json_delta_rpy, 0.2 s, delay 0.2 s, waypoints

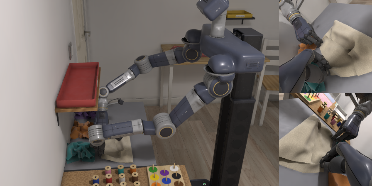R 583 -52 18, 6 4 -100, 2 100 4, 0, tips 16 44 125, 24 50 126, 8 47 126, -10 41 57, -21 41 52. L 597 103 19, 6 -4 -100, 2 100 -4, 0, tips 16 -46 122, 24 -57 125, 6 -51 123, -10 -43 56, -22 -42 51. Base. Camera 508 1289 942, -8 -89 -44, -100 9 0

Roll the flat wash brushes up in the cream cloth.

{"right": {"position": {"x": -2.2, "y": 0.1, "z": 8.9}, "rotation": {"roll": -0.1, "pitch": -1.5, "yaw": 0.9}, "thumb": {"thumb_x": 1.4, "thumb_y": 23.7, "thumb_z": -10.0}, "index": {"index_x": -4.2, "index_y": -12.4, "index_z": -5.3}, "middle": {"middle_x": -3.5, "middle_y": -10.4, "middle_z": -6.2}, "ring": {"ring_x": -0.1, "ring_y": 2.2, "ring_z": -1.1}, "little": {"little_x": 0.4, "little_y": 0.0, "little_z": -0.1}}, "left": {"position": {"x": -2.3, "y": 0.2, "z": 10.4}, "rotation": {"roll": -0.1, "pitch": -1.3, "yaw": 1.3}, "thumb": {"thumb_x": 1.7, "thumb_y": -12.7, "thumb_z": -5.6}, "index": {"index_x": -2.3, "index_y": 9.3, "index_z": -3.2}, "middle": {"middle_x": -0.2, "middle_y": 4.1, "middle_z": -2.1}, "ring": {"ring_x": -0.8, "ring_y": 1.0, "ring_z": 1.0}, "little": {"little_x": 0.7, "little_y": 0.8, "little_z": 0.7}}, "base": {"forward": 0.0, "left": -0.1, "turn_left": 0.0}}
